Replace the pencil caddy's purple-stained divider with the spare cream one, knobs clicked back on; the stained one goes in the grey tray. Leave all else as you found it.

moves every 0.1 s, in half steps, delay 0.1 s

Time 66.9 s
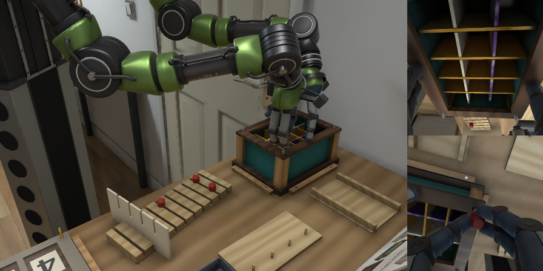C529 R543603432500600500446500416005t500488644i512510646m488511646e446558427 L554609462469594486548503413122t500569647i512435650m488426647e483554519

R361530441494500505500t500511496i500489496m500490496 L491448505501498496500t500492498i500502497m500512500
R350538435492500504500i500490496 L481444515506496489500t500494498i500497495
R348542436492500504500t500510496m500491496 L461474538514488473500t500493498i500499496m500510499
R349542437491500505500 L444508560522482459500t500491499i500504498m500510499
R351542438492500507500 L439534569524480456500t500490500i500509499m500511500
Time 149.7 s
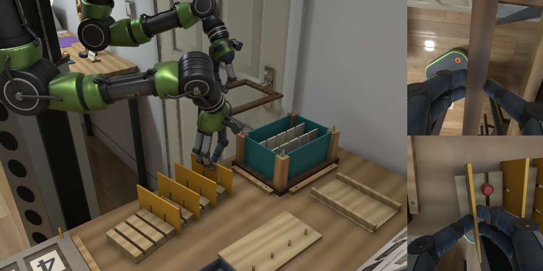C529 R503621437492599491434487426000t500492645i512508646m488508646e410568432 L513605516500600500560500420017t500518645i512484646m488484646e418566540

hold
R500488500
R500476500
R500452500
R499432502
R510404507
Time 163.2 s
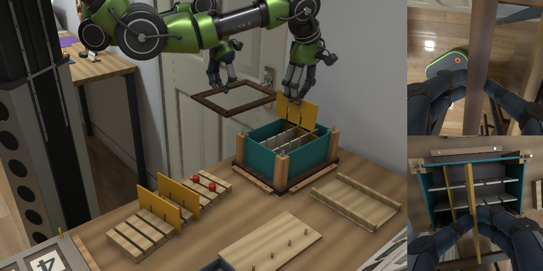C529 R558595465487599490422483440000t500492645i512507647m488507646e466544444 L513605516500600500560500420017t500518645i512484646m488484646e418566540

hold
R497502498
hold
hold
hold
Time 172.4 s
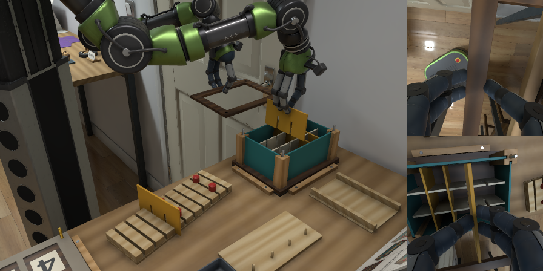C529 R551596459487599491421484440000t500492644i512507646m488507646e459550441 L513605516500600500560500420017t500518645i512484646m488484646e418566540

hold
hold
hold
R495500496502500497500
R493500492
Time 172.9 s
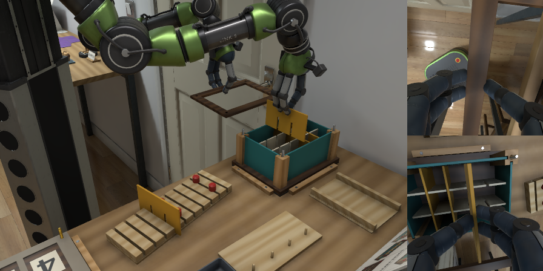C529 R551596459487599491421484440000t500492644i512507646m488507646e459550440 L513605516500600500560500420017t500518645i512484646m488484646e418566540

R493502492502500497500
R496502495
R497510498
R497518500
R497532500
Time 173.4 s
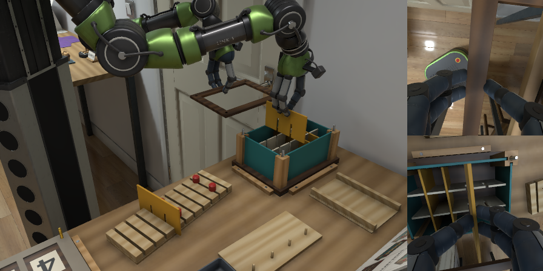C529 R550598458488599492421486440000t500492644i512507646m488507646e458551440 L513605516500600500560500420017t500518645i512484646m488484646e418566540

R497544500
R496552499
R496554499
R497544498
R498532499
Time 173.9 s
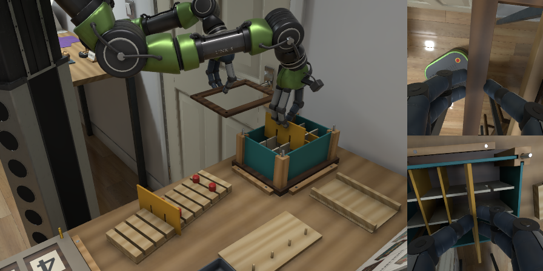C529 R550607458488599492421486440000t500492644i512507646m488507646e457552440 L513605516500600500560500420017t500518645i512484646m488484646e418566540

R498518499t500513494m500488494
hold
hold
hold
R497512500
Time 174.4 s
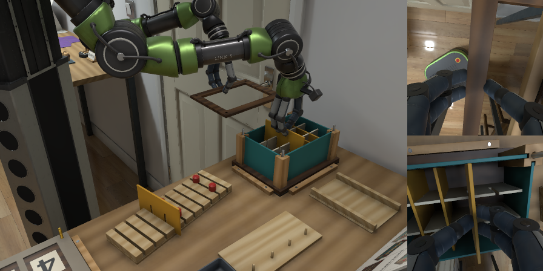C529 R550611458488599492421486440000t500491645i512507646m488507646e457552440 L513605516500600500560500420017t500518645i512484646m488484646e418566540

R497526500
R497536500
R497538500t500510496i500491496m500491496
R497528498t500503499i500497499m500497499
R497516498t500499500i500501500m500501500
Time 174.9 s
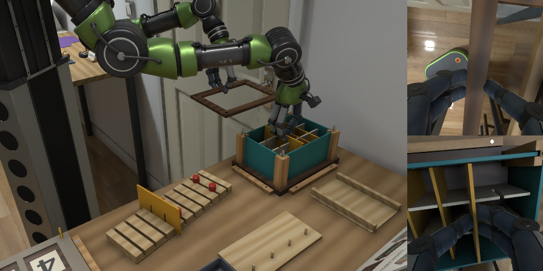C529 R550616458488599492421486440000t500491645i512507646m488507646e457551440 L513605516500600500560500420017t500518645i512484646m488484646e418566540

Rt500498500i500502500m500502500
Rt500497500i500503500m500503500
Rt500497500i500503500m500503500
Ri500503500
Ri500503500m500503500
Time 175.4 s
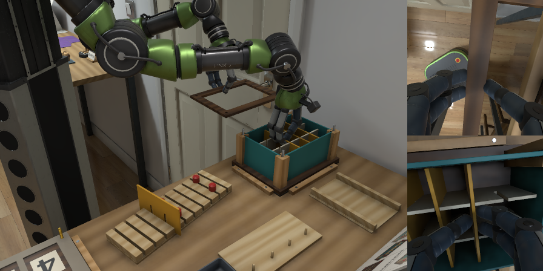C529 R550618458488599492421486440006t500487645i512511646m488511646e458551440 L513605516500600500560500420017t500518645i512484646m488484646e418566540

Rt500499500
R497490500t500499500i500502500m500502500
R497476500t500499500
R492450497t500499500
R483422489
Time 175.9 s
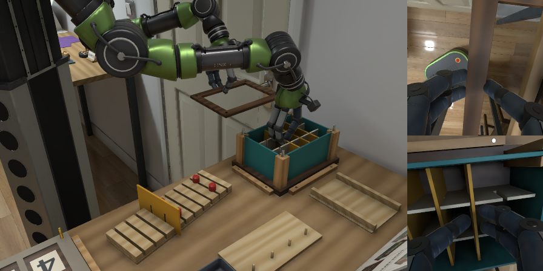C529 R550616458489599492421486440010t500486645i512513646m488513646e457552440 L513605516500600500560500420017t500518645i512484646m488484646e418566540

R455420470500498500500
R417448444500494500500
R381482418499492502500
R364502405499490502500
R357508400499490502500
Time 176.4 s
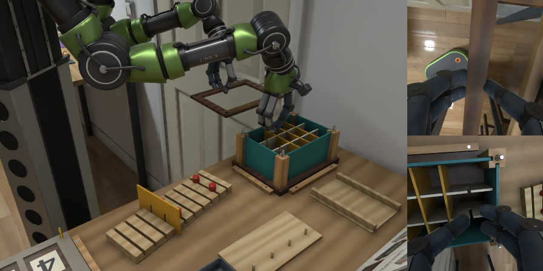C529 R537605449489599491423486438011t500485645i512514646m488513646e441561435 L513605516500600500560500420017t500518645i512484646m488484646e418566540

R356510402499490502500
R356510402499490502500
R358510403499490502500
R358510403499490504500
R358512403498490503500
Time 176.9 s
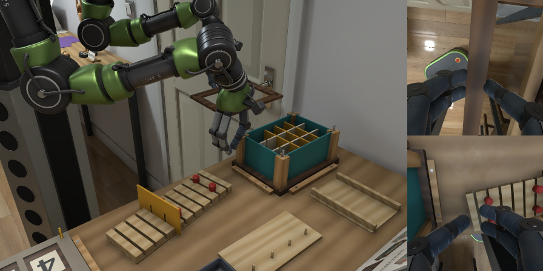C529 R511607430490599491427486433011t500485645i512514646m488514646e419567431 L513605516500600500560500420017t500518645i512484646m488484646e418566540

R358512403498490503500
R358512406499490502500
R373516415499492502500
R397528433499492502500
R433532456
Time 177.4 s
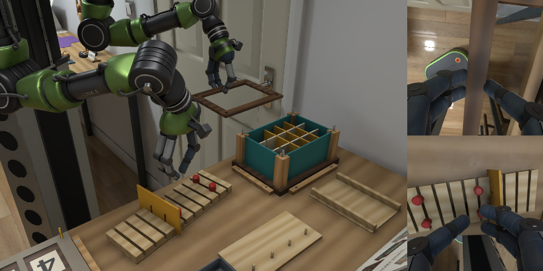C529 R482609410490599490432486428011t500485645i512514647m488514646e397568435 L513605516500600500560500420017t500518645i512484646m488484646e418566540

R464524478
hold
hold
hold
R497500500
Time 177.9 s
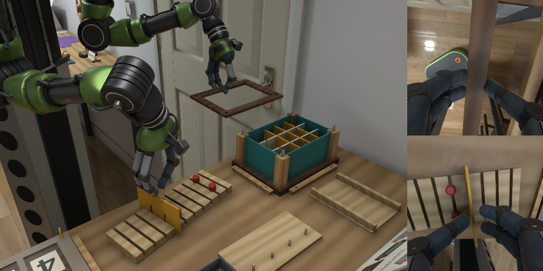C529 R474613405490599489434485427011t500485645i512514646m488514646e393567438 L513605516500600500560500420017t500518645i512484646m488484646e418566540

R497502500
R496510502499498502500
R498520503
R498526503
R499528502
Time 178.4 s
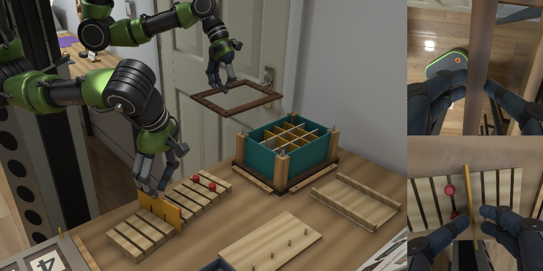C529 R474616405489599488435484426011t500485645i512514646m488514646e392567438 L513605516500600500560500420017t500518645i512484646m488484646e418566540

R497528500
R497524500t500504500i500496500m500496500
R497518500i500495500
Rt500504500m500496500
R497504500t500504500i500495500m500495500
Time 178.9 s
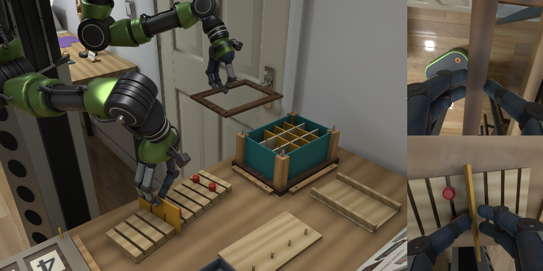C529 R474621405489599488434484426004t500489645i512510647m488510646e392567439 L513605516500600500560500420017t500518645i512484646m488484646e418566540

Rt500504500i500495500
Rt500499500i500495500m500495500
Rt500503499i500497499m500498499
Rt500509495i500493496m500494496
Rt500516492i500490494m500491495
R499494502t500516492i500489494m500490495
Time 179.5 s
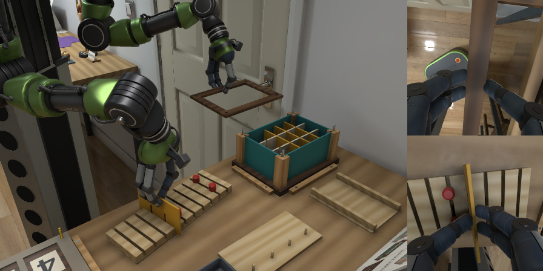C529 R474621405489599488435484426000t500490645i512507647m488507646e392567439 L513605516500600500560500420017t500518645i512484646m488484646e418566540

R499482502m500489495
R499462502t500514494
R497440500
R516424512
R546420533500504500500
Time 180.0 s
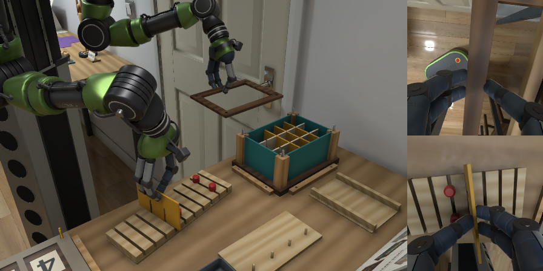C529 R474615405489599488434484426000t500492644i512507646m488507646e393567438 L513605516500600500560500420017t500518645i512484646m488484646e418566540

R578426555500506500500
R603440572500508500500
R619452582500510500500
R625460586500512500500
R626460589501512498500
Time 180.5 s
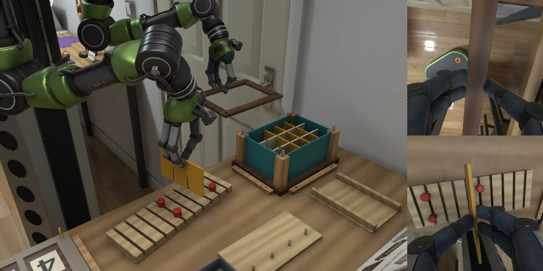C529 R489602416488599488432483429000t500492644i512507646m488507646e404568432 L513605516500600500560500420017t500518645i512484646m488484646e418566540

R623460590501512498500
R621460588501510498500
R622460587501510498500
R624460588502510497500
R625460586501512498500
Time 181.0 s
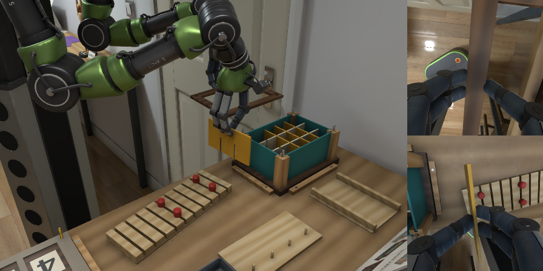C529 R518594436487599489426483435000t500492644i512507646m488507646e434563432 L513605516500600500560500420017t500518645i512484646m488484646e418566540

R619468584501510498500
R611482578501510498500
R585510560
R550540536
R519550515
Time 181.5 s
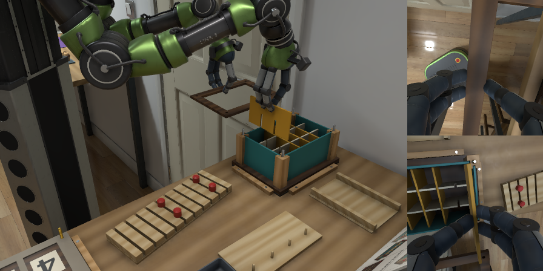C529 R542591452486599490421483441000t500492644i512507646m488507646e453554438 L513605516500600500560500420017t500518645i512484646m488484646e418566540

R502538501
hold
R495504496501502498500
hold
hold
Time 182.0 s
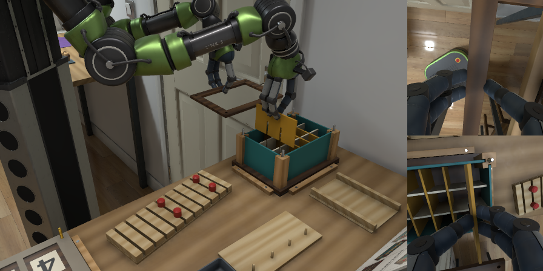C529 R543596453487599491421484441000t500492644i512507646m488507646e452555438 L513605516500600500560500420017t500518645i512484646m488484646e418566540

R497500498501500496500
R495500496502500494500
R492504497
R494506498
R496514499
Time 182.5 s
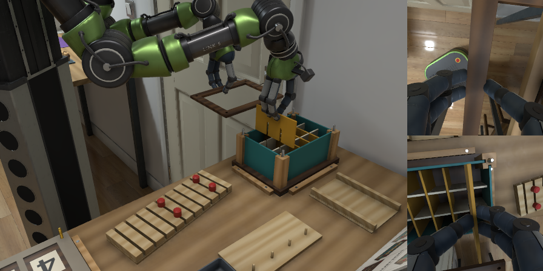C529 R543597452489599492420486441000t500492644i512507646m488507646e450556437 L513605516500600500560500420017t500518645i512484646m488484646e418566540

R497520500
R497534500
R497544500
R498552499
R498552499
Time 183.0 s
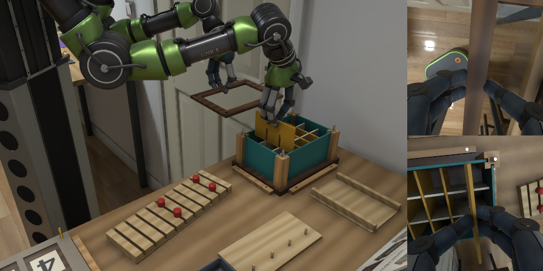C529 R543602452489599492420486441000t500492644i512507646m488507646e449556437 L513605516500600500560500420017t500518645i512484646m488484646e418566540

R498544499
R497532500
R497518500
hold
hold
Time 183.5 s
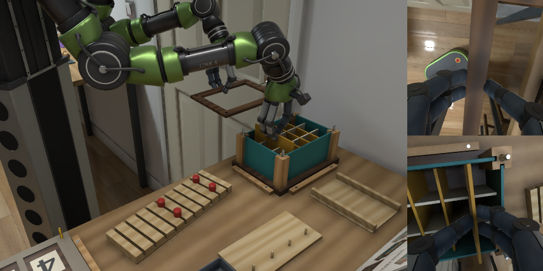C529 R543611452489599492420486441000t500492644i512507646m488507646e449557437 L513605516500600500560500420017t500518645i512484646m488484646e418566540

hold
hold
R498512499
R498526499
R497538500
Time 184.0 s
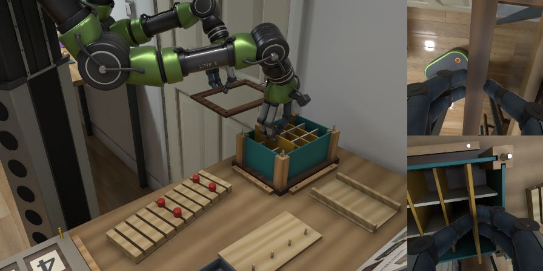C529 R543612452489599492420486441000t500492644i512507646m488507646e449557437 L513605516500600500560500420017t500518645i512484646m488484646e418566540

R496538499t500510496i500491496m500492497
R497528500t500503499i500497499m500497499
R496516499t500499500i500501500m500501500
Rt500498500i500502500m500502500
Rt500497500i500503500m500503500
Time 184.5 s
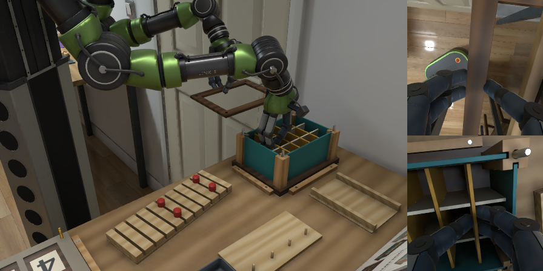C529 R543619452489599492420486441001t500490645i512508647m488508646e449557437 L513605516500600500560500420017t500518645i512484646m488484646e418566540

Rt500497500i500503500m500503500
hold
Ri500503500m500502500
Rt500498500m500502500
R498498499i500502500m500502500
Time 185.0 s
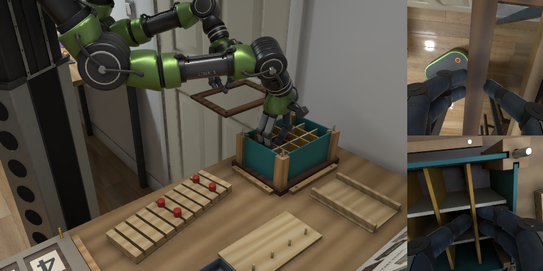C529 R543619452489599492420487441008t500487645i512512647m488512646e449557437 L513605516500600500560500420017t500518645i512484646m488484646e418566540

hold
R498496499t500497500i500503500m500503500
R498484499
R497466500
R497436500
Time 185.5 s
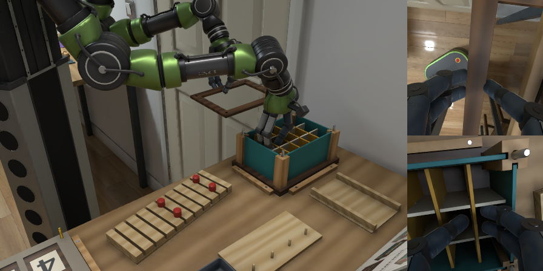C529 R543617452489599492420486441015t500483645i512515647m488515646e449557437 L513605516500600500560500420017t500518645i512484646m488484646e418566540

R491416495t500495500i500506500m500506500
R463414482501496498500i500505500m500505500
R430434463504490498500 L501498496
R396476445504486498500i500502500 L513498477
R377510433505482496500 L530498455
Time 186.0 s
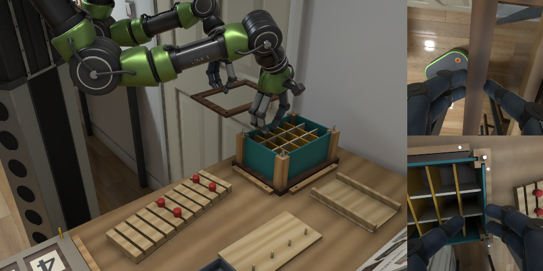C529 R534603448491599493423489438025t500478645i512520647m488520646e440561435 L514605516500600500560500420017t500518645i512484646m488484646e419566540

R367536427505480496500 L549500429498500499500
R365544426505480496500 L563500412
R367546427505480496500 L570500402497500498500
R368544429504482495500 L572500399
R365544429504480495500 L571500398497500498500
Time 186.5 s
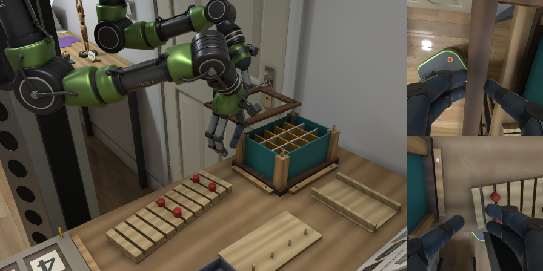C529 R507611433496600496432494427025t500478645i512521647m488521646e413568431 L526606498500600499560499420017t500518645i512484646m488484646e435568538

R365544429504480495500 L570500400
R365544429505480496500 L570500400495498496500
R373542432505482496500 L566502407
R388538442505484496500 L553508427
R413528456502488497500 L535512451
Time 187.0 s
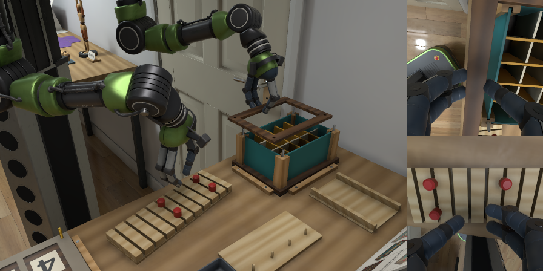C529 R481620418500600500442500418025t500478645i512521647m488521646e391567438 L541606478501600498561498421017t500518645i512484646m488484646e453566530

R447518474 L517512478
hold
R491502498 L500500500
hold
hold
